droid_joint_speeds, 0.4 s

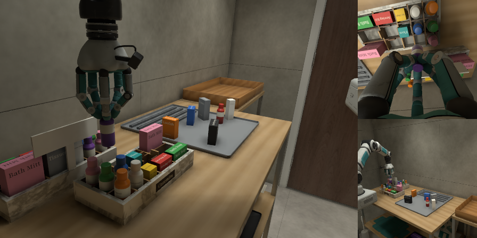R joints -24 51 61 0 68 7, 694 277 188, 0 -1 -100, 96 28 0, 15, tips 0 -14 146, 14 -5 146, 10 13 146, -9 13 146, -14 -5 146. Torso joints 721. Base. Camera 377 707 354, 32 -89 -32, -94 -35 5

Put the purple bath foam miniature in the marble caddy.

[-0.03, 0.04, -0.07, 0.00, 0.03, 0.03, 1.00, 0.000, 0.000, 0.000, 0.000, 0.000, 0.000, 0.000, 0.000, 0.000, 0.000, 0.000, 0.000, 0.000, 0.000, 0.000, 0.000, 0.000, 0.000, 0.000]
